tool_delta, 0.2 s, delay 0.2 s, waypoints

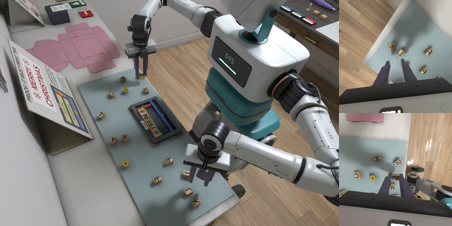R -86 753 895, 0 100 0, 90 1 43, 27. L 150 751 357, 0 100 0, -97 0 22, 40. Base. Camera 1626, 5 75 65, 100 -7 0

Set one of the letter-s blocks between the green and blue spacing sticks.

R400494496499500500496 L501500500500500499500 B500500500
